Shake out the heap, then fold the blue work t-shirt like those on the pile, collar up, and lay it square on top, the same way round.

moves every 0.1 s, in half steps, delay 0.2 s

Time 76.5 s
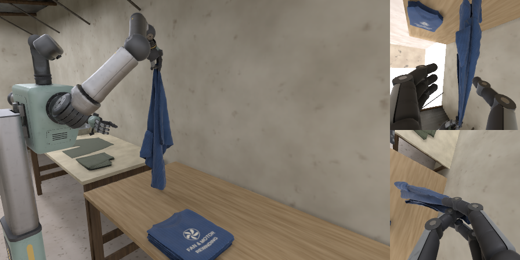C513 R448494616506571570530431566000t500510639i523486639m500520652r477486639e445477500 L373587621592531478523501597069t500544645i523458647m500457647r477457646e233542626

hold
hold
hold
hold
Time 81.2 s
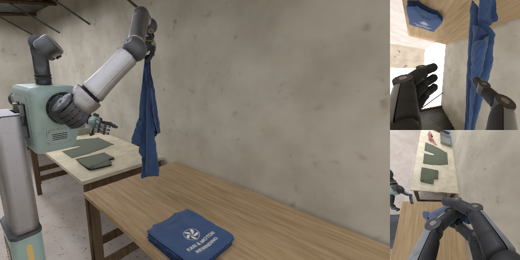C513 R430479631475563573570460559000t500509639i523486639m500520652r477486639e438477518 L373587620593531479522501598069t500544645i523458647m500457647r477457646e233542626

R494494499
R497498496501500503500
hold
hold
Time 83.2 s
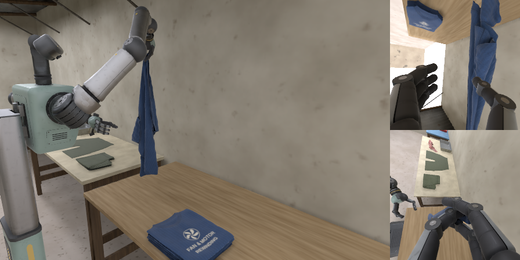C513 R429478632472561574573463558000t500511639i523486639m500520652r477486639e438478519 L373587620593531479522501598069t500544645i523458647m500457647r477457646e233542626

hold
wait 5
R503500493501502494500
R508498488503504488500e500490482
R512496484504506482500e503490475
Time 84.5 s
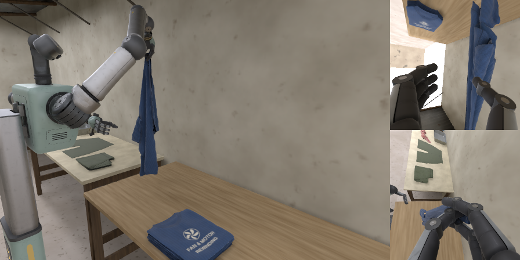C513 R433477629488563577568449553000t500510639i523486639m500520652r477486639e439475513 L373587620593531479522500598069t500544645i523458647m500457647r477457646e233542626

R516498485506508474500
R517498483506508474500
R516498485506506474500 L499500497
R516498485506506472500
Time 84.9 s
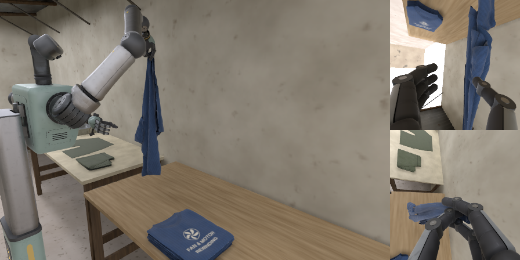C513 R437477627504561579559434547000t500510639i523486639m500520652r477486639e439474508 L373587620593531479522501598069t500544645i523458647m500457647r477457646e233542626

R515500487506508474500
R514500489506508474500
R511500490506508474500
R511500490506508474500
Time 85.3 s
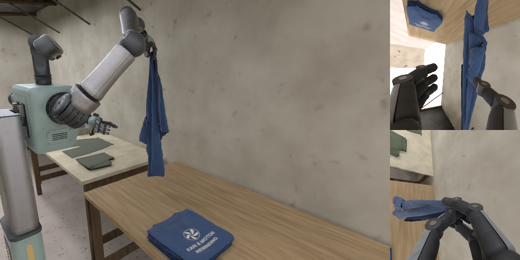C513 R441477625520555581547422542000t500511639i523486639m500520652r477486639e439473504 L373587620593531479522501598069t500544645i523458647m500457647r477457646e233542626

R511502490506508474500
R511502492505510476500
R510500493501514478500
R506500496497518483500
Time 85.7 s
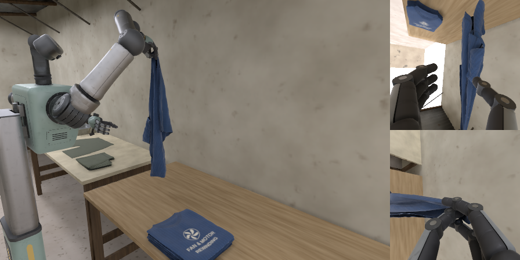C513 R444477623536547581534413536000t500510639i523486639m500520652r477486639e439472502 L373587620593531479522501598069t500544645i523458647m500457647r477457646e233542626

R505500498496522485500e458474520
R506500496493524486500
R507500494493524486500
R508502497493524486500e444474529
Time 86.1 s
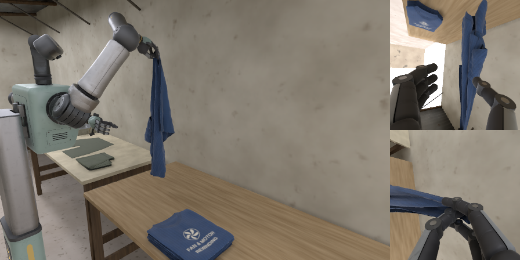C513 R446477623552545572529411535000t500510639i523486639m500520652r477486639e431467506 L373587620593531479522501598069t500544645i523458647m500457647r477457646e233543626

R508504497493524486500e436472528
R506500496493524486500e429474529
R506500496493524486500e428480530
R507500499493524486500e426484536
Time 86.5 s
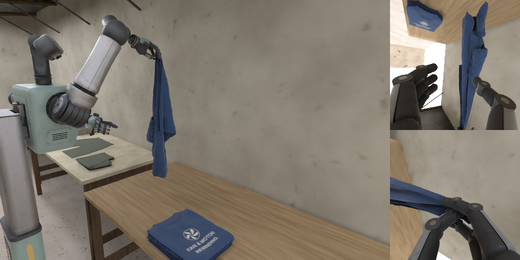C513 R448477623568543559526410535000t500511638i523486639m500520652r477486639e418461513 L373587620593531479522501598069t500544645i523458647m500457647r477457646e234542626

R507502499493524486500t500516488e426490540
R507502499493524486500e427498543
R506500501495522487500e428504546
R503500499496518489500
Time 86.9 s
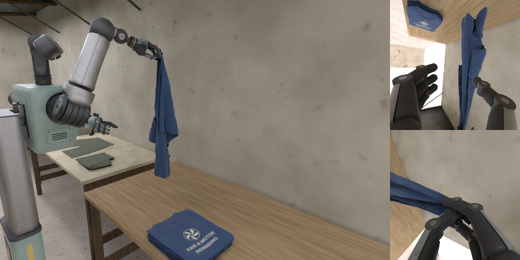C513 R450477623582538544523409536000t500510639i523486639m500520652r477486639e402459521 L373587620593531479522501598069t500544645i523458647m500457647r477457646e234542626

R501500498497514492500
hold
hold
hold
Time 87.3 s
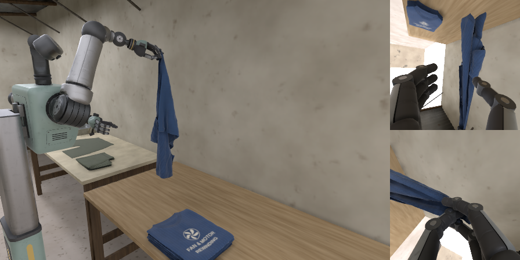C513 R451477624588534534521409536000t500511639i523486639m500520652r477486639e394461528 L373587621593531479522501598069t500544645i523458647m500457647r477457646e234542626

hold
hold
hold
hold
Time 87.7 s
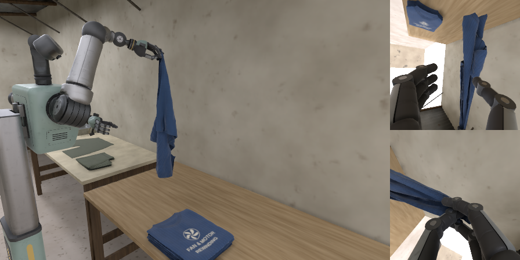C513 R451477624588534534521409536000t500510639i523486639m500520652r477486639e394461528 L373587620593531479522501598069t500544645i523458647m500457647r477457646e233542626

hold
hold
hold
hold
